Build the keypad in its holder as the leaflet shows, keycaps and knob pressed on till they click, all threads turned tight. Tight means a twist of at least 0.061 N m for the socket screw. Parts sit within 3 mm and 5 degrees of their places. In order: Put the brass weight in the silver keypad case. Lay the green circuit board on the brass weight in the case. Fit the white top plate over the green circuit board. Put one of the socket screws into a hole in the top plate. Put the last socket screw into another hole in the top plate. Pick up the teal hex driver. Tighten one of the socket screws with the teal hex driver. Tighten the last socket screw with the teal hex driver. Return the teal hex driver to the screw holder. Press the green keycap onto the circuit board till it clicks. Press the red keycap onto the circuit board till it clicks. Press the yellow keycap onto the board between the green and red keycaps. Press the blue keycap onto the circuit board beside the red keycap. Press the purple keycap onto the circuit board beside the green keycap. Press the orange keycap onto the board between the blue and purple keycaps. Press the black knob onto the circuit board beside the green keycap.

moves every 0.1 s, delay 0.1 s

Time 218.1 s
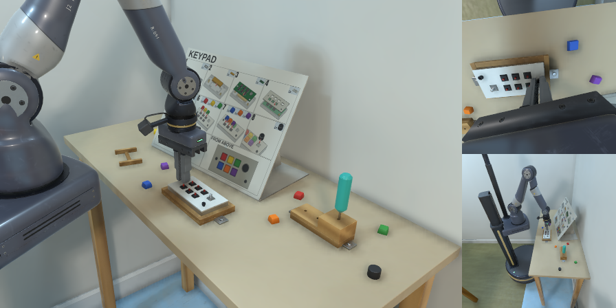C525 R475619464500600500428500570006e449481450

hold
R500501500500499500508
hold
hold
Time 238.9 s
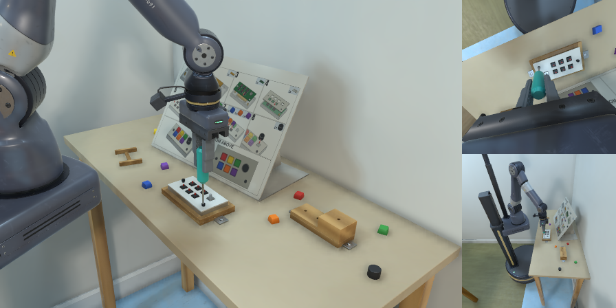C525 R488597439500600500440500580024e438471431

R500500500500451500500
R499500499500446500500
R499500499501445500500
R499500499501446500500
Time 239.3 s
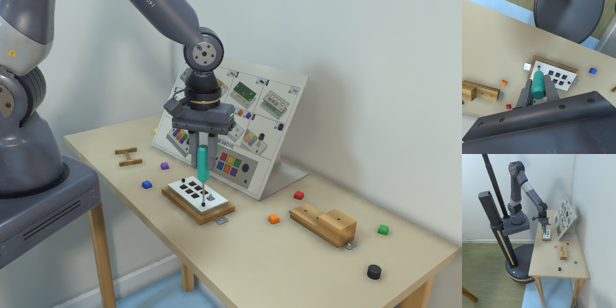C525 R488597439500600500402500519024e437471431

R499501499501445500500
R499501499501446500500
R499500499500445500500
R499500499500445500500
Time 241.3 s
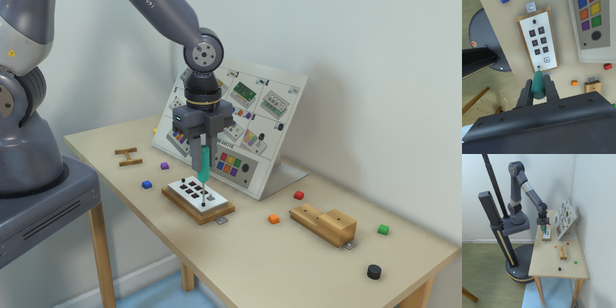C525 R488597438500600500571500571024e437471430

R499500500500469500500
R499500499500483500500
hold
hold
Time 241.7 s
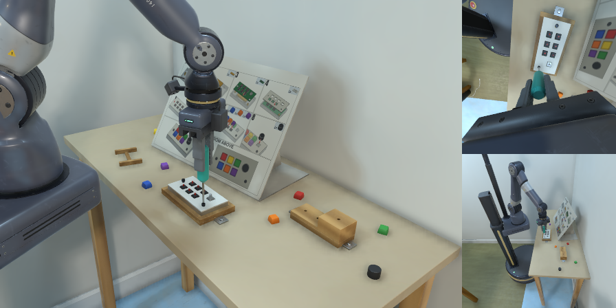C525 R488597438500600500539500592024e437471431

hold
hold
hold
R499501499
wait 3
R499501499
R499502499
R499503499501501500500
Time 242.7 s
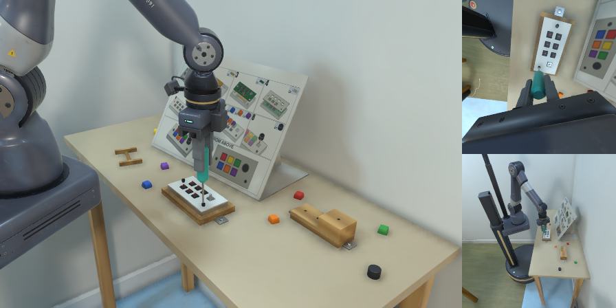C525 R488597438500600500539500592024e437471431

R500504499501504500500
R499503499500513500500
R499502499500524500500
R499502499500538500500
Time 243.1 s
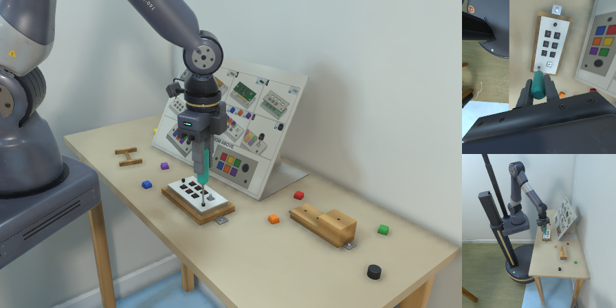C525 R488598438500600500547500588024e438472431

R499502499500550500500
R499502499499555500500
R499502499500556500500
R499502499500556501500
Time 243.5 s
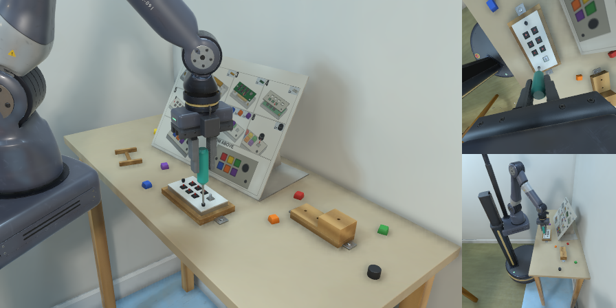C525 R488598438500600500592500539024e438472431

R499502499500556501500
R499502499500556500500
R498502499500556500500
R499502499500556500500
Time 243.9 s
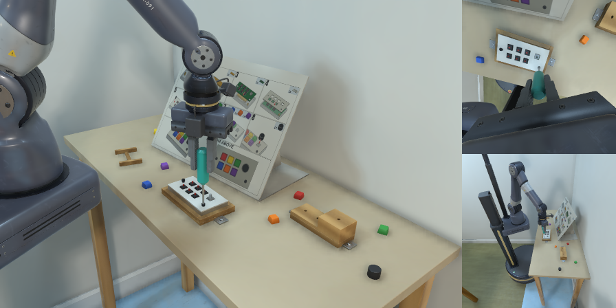C525 R488598438500600500591500458024e438472431

R499502500499556501500
R499502500499556501500
R499502499500555500500
R499502499500555500500
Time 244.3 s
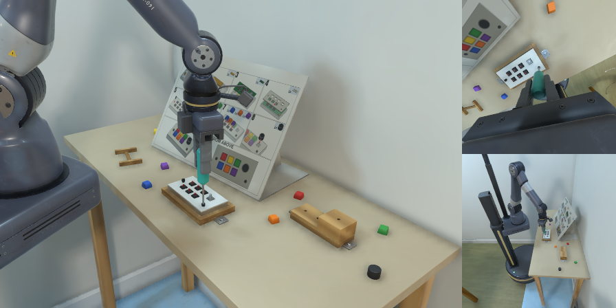C525 R488598438500600500529500404024e438472431

R499502499500556500500
R499502500500556500500
R499502499500556501500
R499502499500555501500
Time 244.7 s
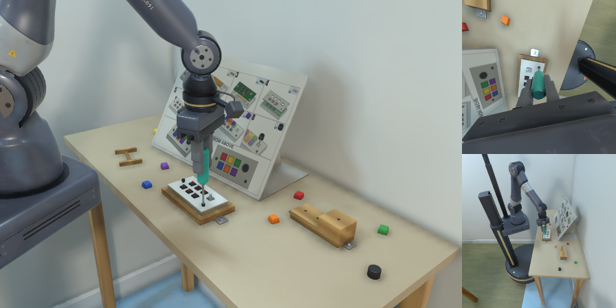C525 R488598439501600500449500414024e438472431

R499502499500555500500
R499502499500556500500
R500502499500556501500
R500502499500556501500
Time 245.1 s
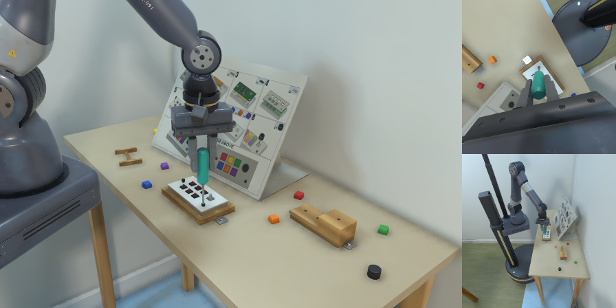C525 R488598439501600500402501479024e438472431

R499502499500556500500
R499502499500556500500
R499502499500553501500
R499502499500544501500
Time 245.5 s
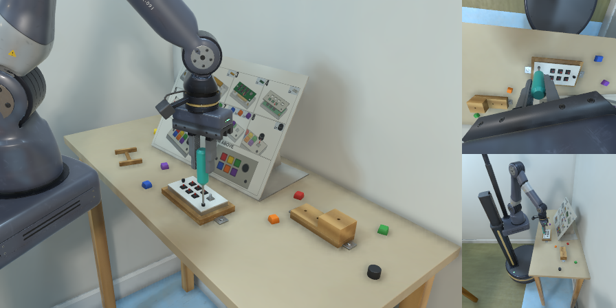C525 R488598439501600500419500559024e438472431

R499502499500531500500
R499501499
R499499499500499500500
R499498499500486500500
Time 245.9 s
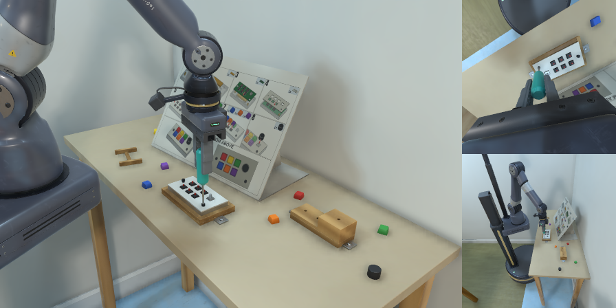C525 R488598438500600500454500589024e438472431

R499497500500475501500
R499498500501462501500
R500499499501451500500
R499500499501447499500
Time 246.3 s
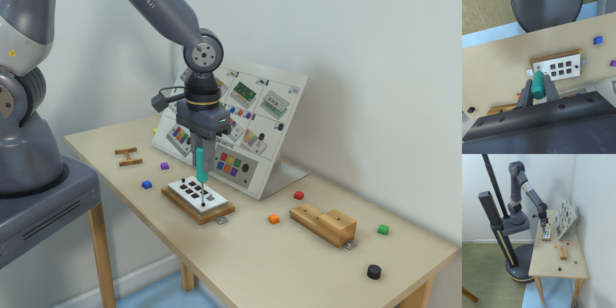C525 R488597439500600500426500567024e437471431

R499500499501445500500
R499500499500445500500
R499500499500445500500
R499501499501445500500
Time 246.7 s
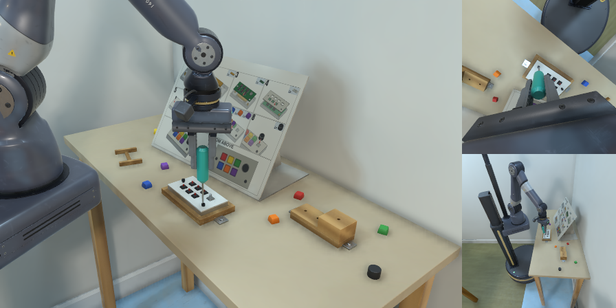C525 R488597439500600500400500492024e437471431

R499501499501445500500
R499500499501446500500
R499500499500445500500
R500500498500445500500
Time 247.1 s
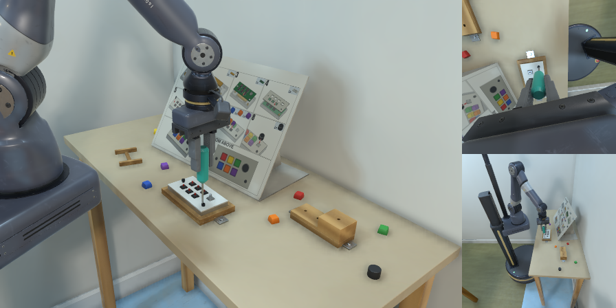C525 R487597439500600500438500421024e437471431

R499500499501445500500
R499500499501445500500
R499501498501445500500
R500501498500445500500
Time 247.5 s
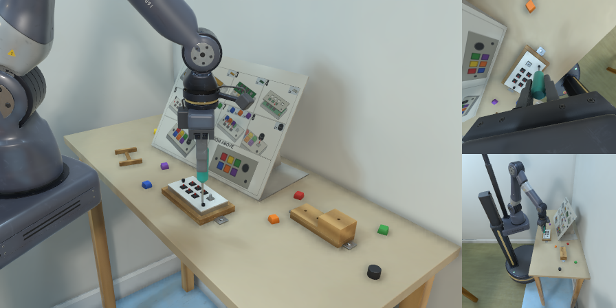C525 R487597439500600500516500401024e437471431

R500500499500445499500
R500500499501445500500
R500500499501445500500
R500501499501445500500
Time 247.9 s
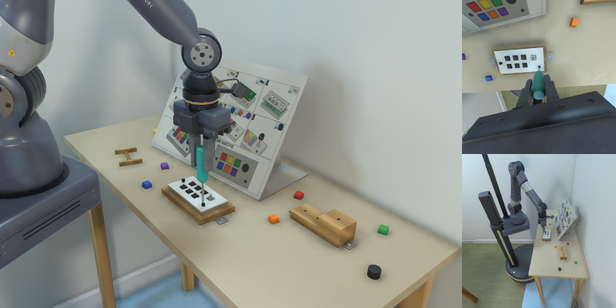C525 R488597438500600500583500444024e437471431

R499500499500445500500
R500500499500446500500
R500500499501445499500
R500501499501445500500
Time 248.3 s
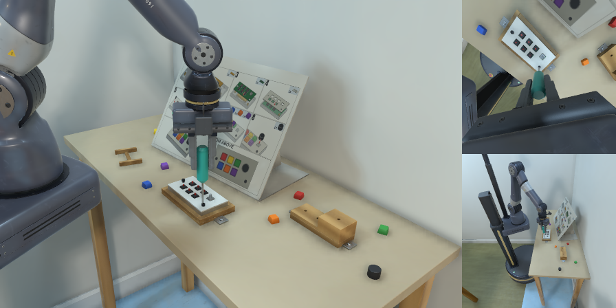C525 R488597438500600500597500523024e437471431

R499501499500447500500
R500500499500457500500
R499500499501469500500
R500500499501483500500
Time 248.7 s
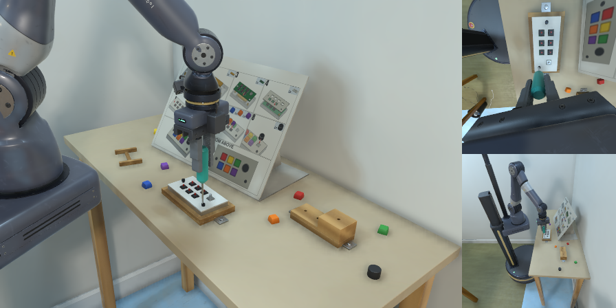C525 R488597438500600500555500584024e437471431

hold
hold
hold
R499502499
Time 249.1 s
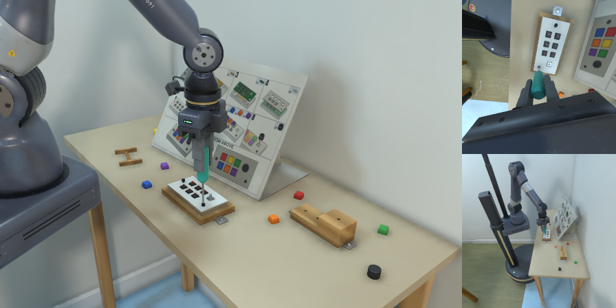C525 R488597438500600500542500591024e437471431

R499503499500501500500
R499503499500502500500
R499503499500504500500
R499503499500513500500
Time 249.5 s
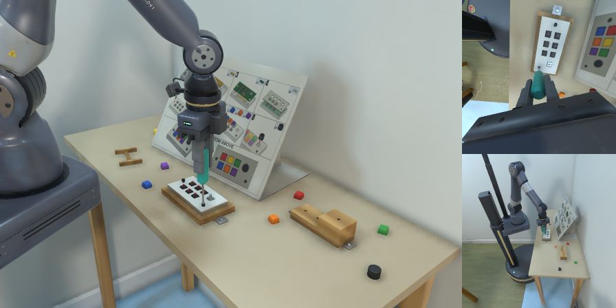C525 R488598438500600500544500590024e438472431

R499502499500524500500
R499502499500538500500
R499502499500550500500
R499502499499555500500
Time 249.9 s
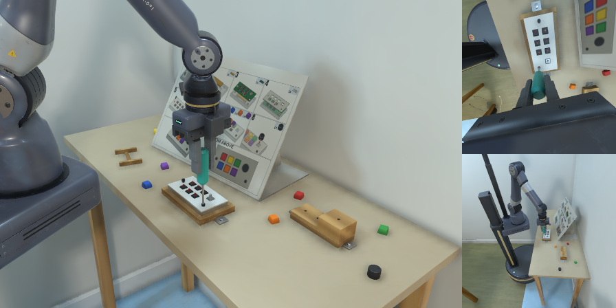C525 R488598438500600500578500563024e438472431

R499502499499555501500
R499503499500555501500
R498503499500556500500
R498503499500557500500
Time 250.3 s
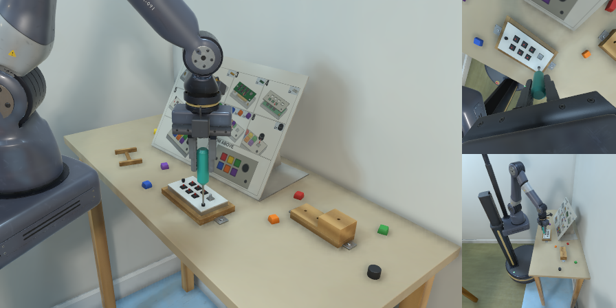C525 R488598438500600500599500485024e438472431

R498503499500556500500
R499503499500557501500
R499503499500556501500
R499503500499556501500
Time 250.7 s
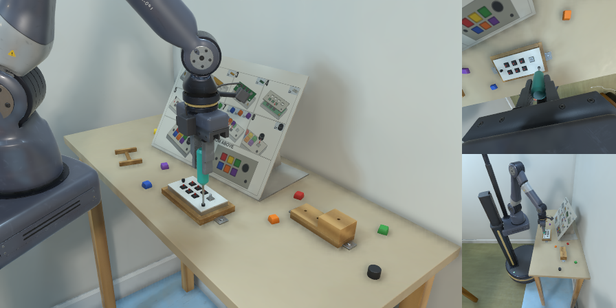C525 R488598438500600500555500416024e438472431

R498503500499555501500
R498503499500556500500
R498503499500557500500
R499503499500556501500
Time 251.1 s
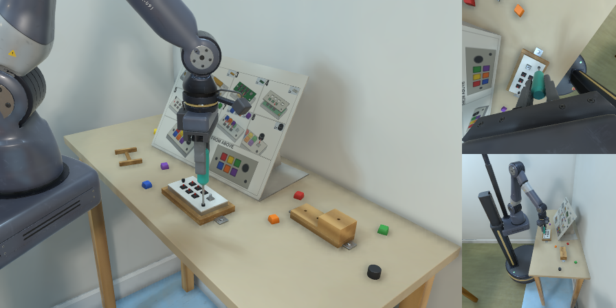C525 R488598439501600500476500403024e438472431

R499503499500556501500
R499503499500556501500
R499503499500556500500
R499503499500557500500
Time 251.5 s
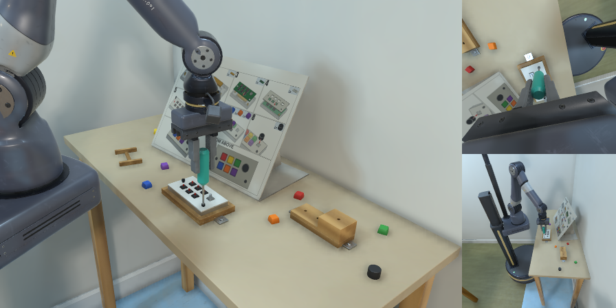C525 R488598439500600500412500453024e438472431

R499503499500556500500
R499503499500557501500
R499503499500554501500
R499500499500490500500
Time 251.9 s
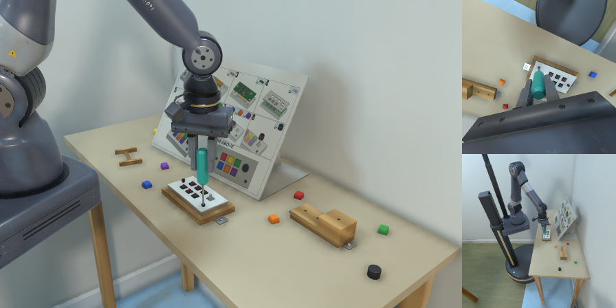C525 R488598439500600500406500533024e438472431

hold
hold
hold
hold
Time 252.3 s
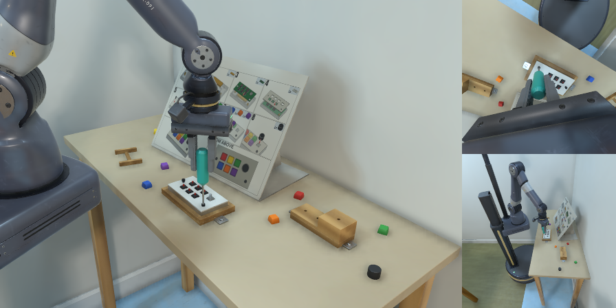C525 R488598439501600500401501515024e438472431

R500501499500512501500
R501501499500524501500
R501501499500527500500
R500501499500524500500
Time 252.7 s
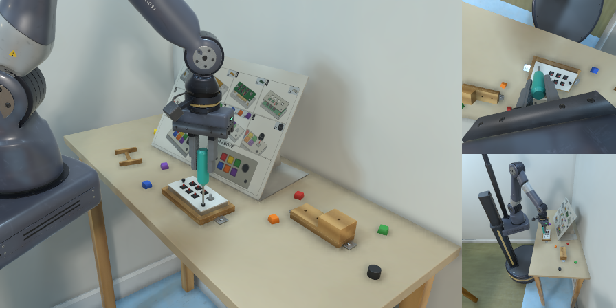C525 R488598439499600500407499537024e439472431

R500501499500515499500
hold
hold
hold
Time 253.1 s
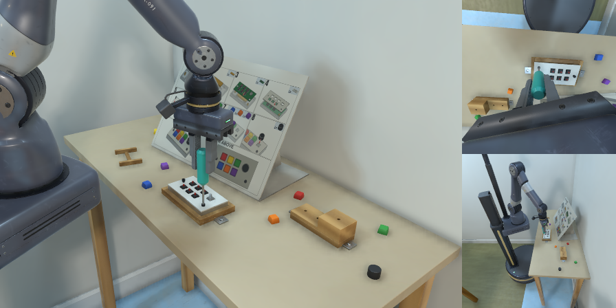C525 R488598439500600500415500552024e439472431

hold
R501501499500495500500
R501501499500490500500
R500499499500491499500
R500498499500495499500
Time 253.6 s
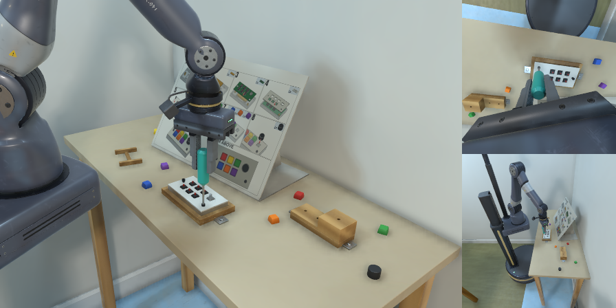C525 R488598439499600500410499545024e439472431

R500497499
R499496499500499500500
R498493500500495500500
R498491501500488500500
